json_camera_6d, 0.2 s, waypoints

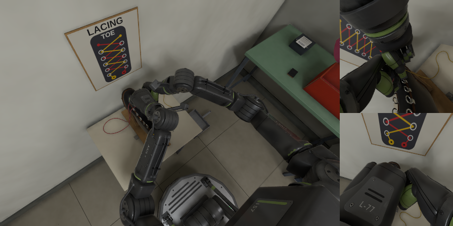R -104 -41 708, -41 70 59, -58 -69 43, 0, tips 18 38 105, 19 52 108, 6 44 67, -10 41 60, -21 40 54. L -124 -37 695, -43 23 87, 37 93 -6, 0, tips 18 -37 106, 19 -53 108, 6 -44 65, -10 -42 58, -21 -41 53. Base. Camera 800, 11 -42 -90
{"right": {"position": [-0.104, -0.041, 0.708], "rotation": [-0.709, 0.164, -0.686, -0.577, -0.694, 0.431], "gripper": 0.000, "thumb": [0.018, 0.038, 0.105], "index": [0.019, 0.052, 0.108], "middle": [0.006, 0.044, 0.067], "ring": [-0.010, 0.041, 0.060], "little": [-0.021, 0.040, 0.054]}, "left": {"position": [-0.124, -0.037, 0.695], "rotation": [0.823, -0.299, 0.482, 0.373, 0.926, -0.063], "gripper": 0.000, "thumb": [0.018, -0.037, 0.106], "index": [0.019, -0.053, 0.108], "middle": [0.006, -0.044, 0.065], "ring": [-0.010, -0.042, 0.058], "little": [-0.021, -0.041, 0.053]}, "base": [0.000, 0.000, 0.000]}

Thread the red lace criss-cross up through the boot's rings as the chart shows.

{"right": {"position": [-0.104, -0.040, 0.707], "rotation": [-0.708, 0.164, -0.687, -0.578, -0.694, 0.430], "gripper": 0.000, "thumb": [0.018, 0.040, 0.105], "index": [0.020, 0.048, 0.106], "middle": [0.006, 0.044, 0.066], "ring": [-0.010, 0.041, 0.059], "little": [-0.021, 0.040, 0.054]}, "left": {"position": [-0.124, -0.037, 0.696], "rotation": [0.823, -0.298, 0.483, 0.373, 0.926, -0.063], "gripper": 0.006, "thumb": [0.018, -0.031, 0.108], "index": [0.018, -0.063, 0.108], "middle": [0.006, -0.044, 0.071], "ring": [-0.010, -0.040, 0.065], "little": [-0.021, -0.039, 0.059]}, "base": [0.000, 0.000, 0.000]}
